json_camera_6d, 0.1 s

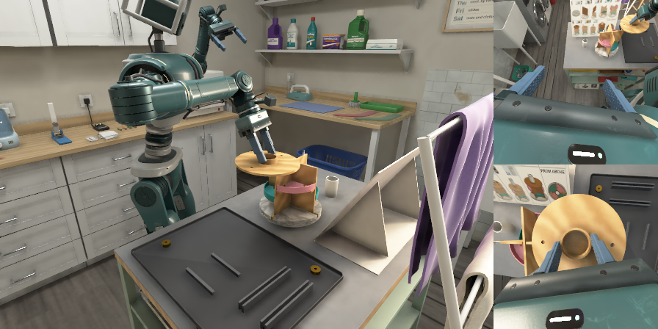R 56 -27 828, 38 92 12, -48 31 -82, 55. L -57 -536 1312, 60 76 -23, -76 47 -45, 110. Base. Camera 532, -1 -93 -37
{"right": {"position": [0.056, -0.027, 0.828], "rotation": [0.790, -0.258, -0.557, -0.479, 0.307, -0.822], "gripper": 0.055}, "left": {"position": [-0.057, -0.536, 1.312], "rotation": [0.234, -0.445, -0.864, -0.763, 0.467, -0.447], "gripper": 0.110}, "base": [0.000, 0.000, 0.000]}

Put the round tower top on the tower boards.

{"right": {"position": [0.080, -0.041, 0.856], "rotation": [0.784, -0.282, -0.553, -0.464, 0.324, -0.824], "gripper": 0.045}, "left": {"position": [-0.057, -0.536, 1.312], "rotation": [0.234, -0.446, -0.864, -0.763, 0.467, -0.447], "gripper": 0.110}, "base": [0.000, 0.000, 0.000]}
